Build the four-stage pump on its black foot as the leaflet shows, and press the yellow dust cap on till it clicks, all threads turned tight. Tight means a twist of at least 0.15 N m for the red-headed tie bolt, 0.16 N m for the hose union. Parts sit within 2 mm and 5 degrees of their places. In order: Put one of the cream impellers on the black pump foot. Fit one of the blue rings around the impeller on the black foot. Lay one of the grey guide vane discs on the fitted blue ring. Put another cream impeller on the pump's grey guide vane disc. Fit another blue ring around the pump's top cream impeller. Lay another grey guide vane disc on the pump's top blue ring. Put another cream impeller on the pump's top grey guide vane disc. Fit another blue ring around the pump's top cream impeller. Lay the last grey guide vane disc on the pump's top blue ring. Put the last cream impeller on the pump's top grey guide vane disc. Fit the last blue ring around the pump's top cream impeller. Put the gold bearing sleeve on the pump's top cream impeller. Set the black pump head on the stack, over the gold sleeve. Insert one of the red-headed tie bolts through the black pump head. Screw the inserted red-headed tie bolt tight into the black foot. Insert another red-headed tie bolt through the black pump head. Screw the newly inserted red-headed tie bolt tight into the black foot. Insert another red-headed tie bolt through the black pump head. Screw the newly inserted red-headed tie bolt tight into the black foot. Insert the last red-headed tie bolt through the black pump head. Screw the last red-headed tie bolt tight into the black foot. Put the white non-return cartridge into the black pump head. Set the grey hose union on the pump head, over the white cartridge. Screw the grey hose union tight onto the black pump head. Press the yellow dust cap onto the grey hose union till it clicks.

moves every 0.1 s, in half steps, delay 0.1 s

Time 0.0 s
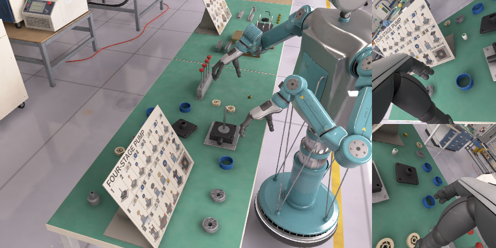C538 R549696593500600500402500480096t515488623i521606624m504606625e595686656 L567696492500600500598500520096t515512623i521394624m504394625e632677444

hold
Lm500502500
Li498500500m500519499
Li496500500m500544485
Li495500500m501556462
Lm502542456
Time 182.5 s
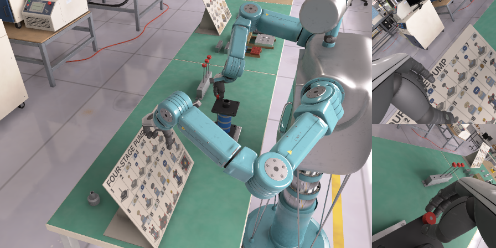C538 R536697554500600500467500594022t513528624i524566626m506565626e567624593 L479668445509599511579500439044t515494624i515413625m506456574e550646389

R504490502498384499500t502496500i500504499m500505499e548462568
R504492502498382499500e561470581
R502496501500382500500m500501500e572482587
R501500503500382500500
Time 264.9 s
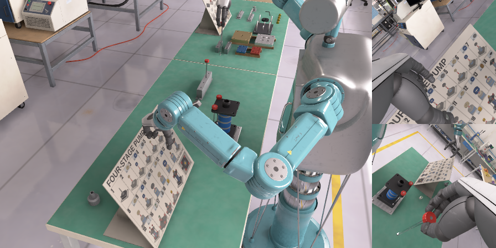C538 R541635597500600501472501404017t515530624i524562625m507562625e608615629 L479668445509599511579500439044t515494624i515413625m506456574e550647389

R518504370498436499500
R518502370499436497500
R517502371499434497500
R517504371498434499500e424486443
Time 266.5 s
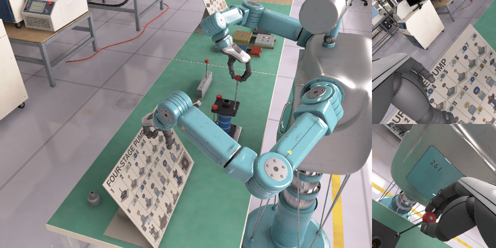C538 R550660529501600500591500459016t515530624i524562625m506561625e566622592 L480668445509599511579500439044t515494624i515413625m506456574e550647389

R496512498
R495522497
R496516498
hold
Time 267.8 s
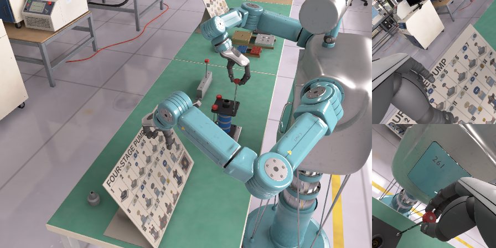C538 R550664529501600501591500458016t515530624i524562625m506561625e566623592 L480668445509599511579500439044t515494624i515413625m506456574e550647389

R500508500e498506499
hold
hold
hold
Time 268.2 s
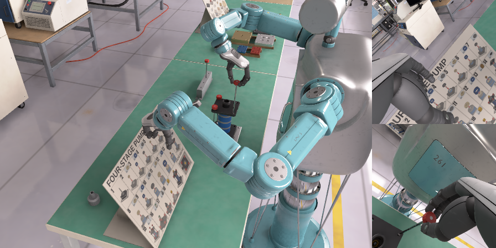C538 R550665529501600501591500458016t515530624i524562625m506561625e566624592 L480668445509599511579500439044t515494624i515413625m506456574e550646389

R500528500
R500556500501500498500
R500570500e498532504
R500570500e497530501
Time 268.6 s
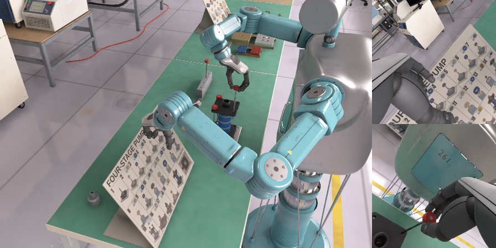C538 R550675529502600501591499458016t515530624i524562625m506561625e565629592 L479668445509599511579500439044t515494624i515413625m506456574e550647389

R500572500e500536504
R500574500e499540502
R500568500e500536500
R500558500e501530498
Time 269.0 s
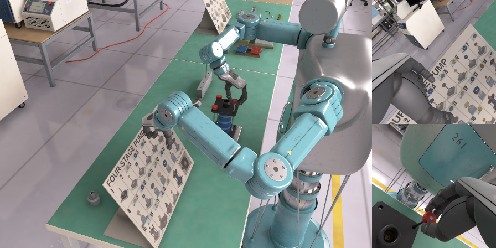C538 R550690529502600501591499458016t515530624i524562625m506561625e565637592 L479668445509599511579500439044t515494624i515413625m506456574e550647389

R500540500e501520498
R500522500
R500514500
R500512500
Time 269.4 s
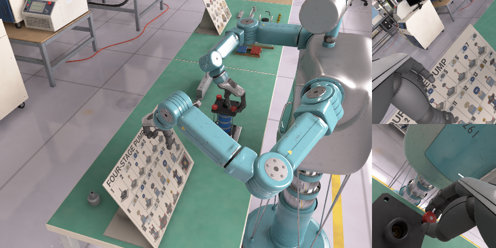C538 R550697529501600501591499458016t515530624i524562625m506561625e565641592 L479668445509599511579500439044t515494624i515413625m506456574e550646388

R500508500
hold
hold
R500502500499546502500t501516495i498492497m500491496
R499502502500594504500t501517495e544496581
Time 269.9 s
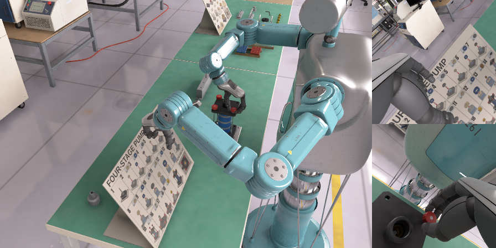C538 R550697529501600501589500455016t515530624i524562625m506561625e567641595 L480668445509599511579500439044t515494624i515413625m506456574e550646389

R499500502498614504500
R499500502499614502500t502517495e557480581
R499500502498604499500
R499500502498594499500e541454546
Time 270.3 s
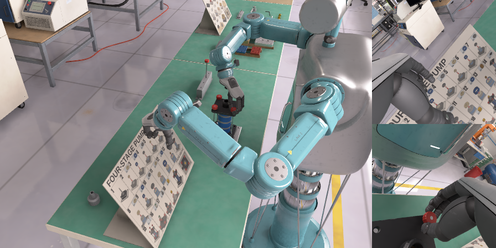C538 R550697529499600501529501404016t514530624i524562625m506561625e578637612 L480668445509599511579500439044t515494624i515413625m506456574e550647389

R499502502498586499500
R499502502498576499500e519446515
R501500503500570500500
R501502503500566500500
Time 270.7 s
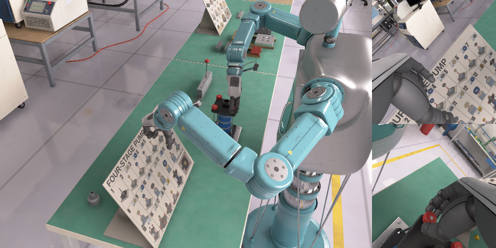C538 R550697529500600501470501405016t515530624i524562625m506561625e582626615 L480668445509599511579500439044t515494624i515413625m506456574e550647389

R504502502500570500500
R504502502500578500500
R502502501499586502500
R502502501499598502500e459536461
